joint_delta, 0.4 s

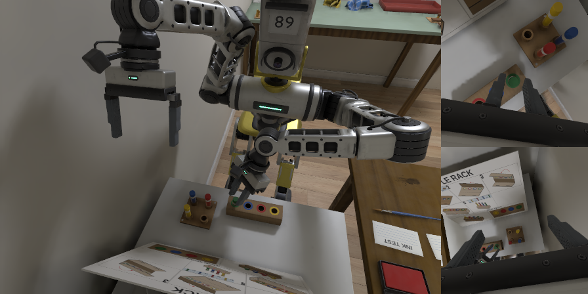R joints 159 -23 140 66 -135 -86 -24, 501 -209 384, 43 5 -90, 4 -100 -3, 110. L joints 115 18 -103 113 -90 61 -127, 397 -44 75, 30 -29 -91, -70 -71 0, 31. Torso joints 233. Base. Camera 769 26 689, -66 -21 -72, -28 96 -2

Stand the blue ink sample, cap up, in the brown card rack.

R500500500501500501499500 L512384530374552520481508 B500500500
